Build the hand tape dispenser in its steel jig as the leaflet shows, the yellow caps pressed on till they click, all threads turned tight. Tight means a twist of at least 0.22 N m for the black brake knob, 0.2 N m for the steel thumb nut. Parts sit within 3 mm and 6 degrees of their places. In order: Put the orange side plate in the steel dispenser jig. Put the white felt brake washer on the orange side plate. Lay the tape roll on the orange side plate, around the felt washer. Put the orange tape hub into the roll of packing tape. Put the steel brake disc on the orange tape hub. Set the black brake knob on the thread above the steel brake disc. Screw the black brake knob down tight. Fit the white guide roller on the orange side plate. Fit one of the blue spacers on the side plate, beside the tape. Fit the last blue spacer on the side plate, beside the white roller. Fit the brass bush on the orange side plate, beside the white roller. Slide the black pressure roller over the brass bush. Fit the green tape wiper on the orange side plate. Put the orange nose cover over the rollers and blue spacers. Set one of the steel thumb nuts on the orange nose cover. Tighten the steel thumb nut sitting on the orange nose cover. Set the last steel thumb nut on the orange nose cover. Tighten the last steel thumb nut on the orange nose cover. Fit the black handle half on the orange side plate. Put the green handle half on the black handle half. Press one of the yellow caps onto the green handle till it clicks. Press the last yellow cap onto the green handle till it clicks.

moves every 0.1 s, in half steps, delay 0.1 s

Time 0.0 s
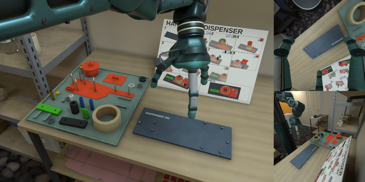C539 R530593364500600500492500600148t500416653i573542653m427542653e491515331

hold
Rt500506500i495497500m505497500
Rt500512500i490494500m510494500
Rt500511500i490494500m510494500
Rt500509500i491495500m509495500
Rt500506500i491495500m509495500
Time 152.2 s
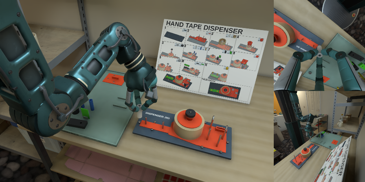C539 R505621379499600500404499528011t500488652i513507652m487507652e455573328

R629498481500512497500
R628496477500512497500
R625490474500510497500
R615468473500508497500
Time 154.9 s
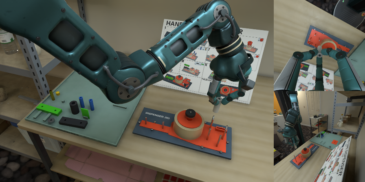C539 R559606368500600500410500543011t500487652i513507652m487507652e490568343

R500544500m508493495e500544500
R500542500m508493495e500544500
R500542500m508493495e500544500
R500538500m508493495e500542500
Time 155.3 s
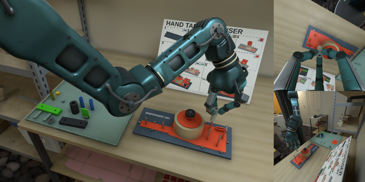C539 R559616368500600500410500543011t500487652i513507652m487507652e490577343

R500528500m508493495e503538503
R500512500m508493495e503522503
Rm508493495
Rm508493495
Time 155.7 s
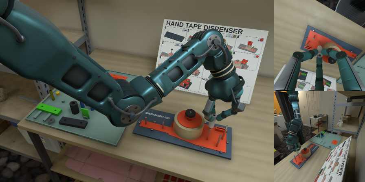C539 R559622368500600500410500543011t500487652i513507652m487507652e490585344

Rm508493495
Rm508493495
R500502500m508493495
R500510500m508493495
R500520500m508493495
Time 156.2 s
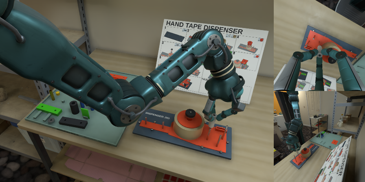C539 R560621368500600500410500543011t500487652i513507652m487507652e490585344

R499526499m508493495
R500528500m508493495
R500534500m508493495
R500544500m508493495
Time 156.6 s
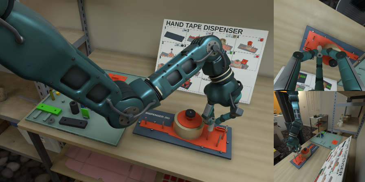C539 R560626368500600500410500543011t500487652i513507652m487507652e489586343

R499548499m508493495
R499546499500500497500m508493495
R500534500m508493495
R499524501m508493495
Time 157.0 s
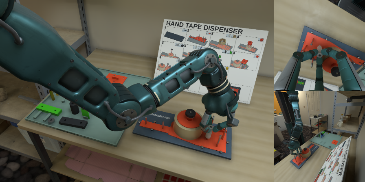C539 R560637368501600500410500543011t500487652i513507652m487507652e487587342

R500512500m508493495
R500504500t499508496m508493495
Rm508493496
Rm508493495
Rt500506497i495497497m506494496
Rt500502499i498499499m503498499
Rt500499500i501500500m499500500
Rt500499500
Rt500498500i501501500m498501500
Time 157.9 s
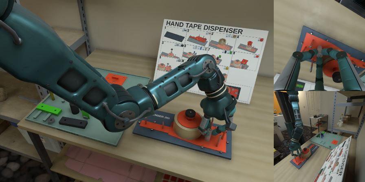C539 R560639368501600500410501543014t500486653i514508652m486508652e487587342

R500502500t500498500i502501500m498501500
Rt500494500i505503500m495503500
Rt500494500m496502500
Ri503501501m498501500
hold
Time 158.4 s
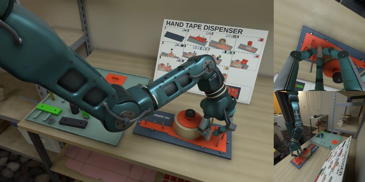C539 R560639368501600500410501543023t500481653i518510652m482510652e487587342

hold
hold
R497486500t500499500m499500500
R493468501
R480452508500496500500
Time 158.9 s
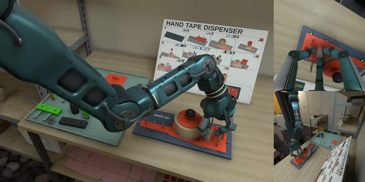C539 R559637368501600500410501543026t500479653i519511653m482511652e487587342

R463444516499492501500
R436448528499486501500
R413460539501482501500
R396480545501476501500
